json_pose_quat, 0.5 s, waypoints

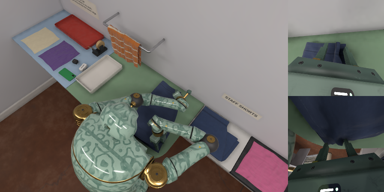R 304 -153 24, -19 -33 -92, 98 -6 -18, 50. L 694 -47 35, 68 39 -62, -4 -82 -57, 50. Base. Camera 18 -254 1129, 40 32 -86, 62 -79 -1
{"right": {"position": [0.304, -0.153, 0.024], "rotation": [0.052, 0.703, 0.684, -0.187], "gripper": 0.050}, "left": {"position": [0.694, -0.047, 0.035], "rotation": [0.270, -0.891, 0.129, -0.343], "gripper": 0.050}, "base": [0.000, 0.000, 0.000]}

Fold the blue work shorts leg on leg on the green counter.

{"right": {"position": [0.305, -0.154, 0.030], "rotation": [0.045, 0.703, 0.684, -0.187]}, "left": {"position": [0.692, -0.051, 0.035], "rotation": [0.254, -0.895, 0.122, -0.346]}}
